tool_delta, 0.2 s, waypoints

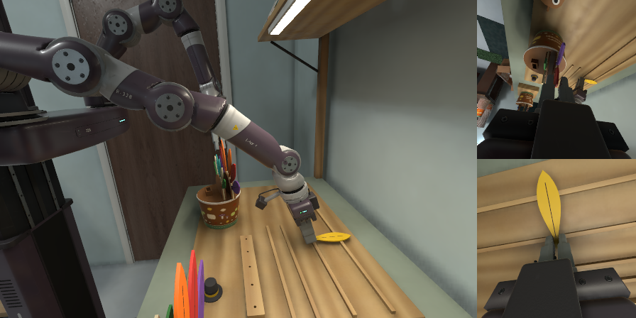R 161 380 508, 30 95 1, 4 0 -100, 10. L -74 184 747, 12 87 -48, 97 0 25, 12. Base. Camera 413, -2 30 96, 100 6 0

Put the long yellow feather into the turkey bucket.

R501500500500500500490 L499500500500500500506 B500500500
